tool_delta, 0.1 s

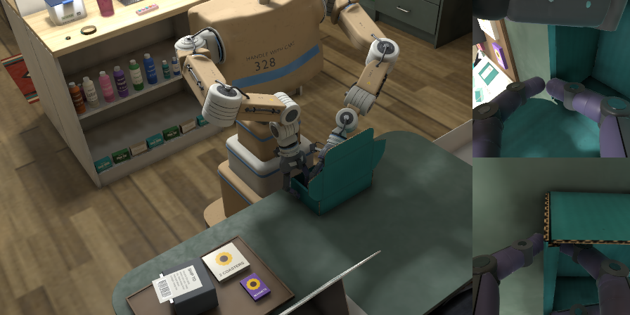R 95 1168 1217, 17 97 -19, 83 -4 55, 5, tips 0 -13 145, 0 9 145. L 135 1122 1168, -48 63 -61, 54 76 36, 0, tips 0 3 140, 0 -14 147. Base. Camera 1196, -6 64 77, 100 9 0

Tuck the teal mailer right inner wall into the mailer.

R500503502513500497495t500507497i500495498 L503513507497500500546t500546510i500500500 B500500500
